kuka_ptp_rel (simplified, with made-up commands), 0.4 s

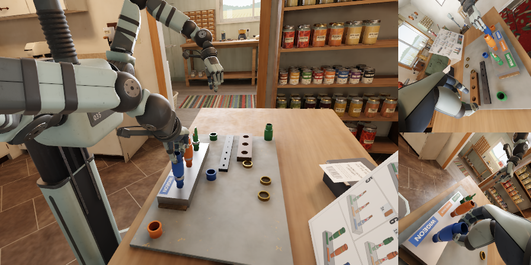R joints 131 48 50 123 28 -26 -92, 391 -99 139, 0 4 -100, 5 100 4, 18, tips 13 25 104, 19 56 105, 5 54 105, -8 36 47. L joints 169 22 -21 115 -26 -37 -65, 432 277 219, 0 1 -100, -57 82 1, 15, tips 13 -20 105, 12 -59 106, 5 -36 62, -8 -34 56. Torso joints 727. Base. Camera 582 -566 460, -23 86 -45, 97 22 -8

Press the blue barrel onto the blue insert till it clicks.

R: PTP_REL {A1 -1.14, A2 -0.37, A3 -0.53, A4 -0.16, A5 -0.65, A6 1.01, A7 -0.68}
R: GRIP(2.7)
R: SET_thumb({thumb_x -0.4, thumb_y 0.9, thumb_z -0.2})
R: SET_index({index_x 0.2, index_y 1.0, index_z 0.5})
R: SET_middle({middle_x 0.1, middle_y -1.4, middle_z -0.4})
L: PTP_REL {A1 -0.12, A2 0.05, A3 0.05, A4 -0.16, A5 -0.01, A6 -0.07, A7 0.04}
L: GRIP(15.1)
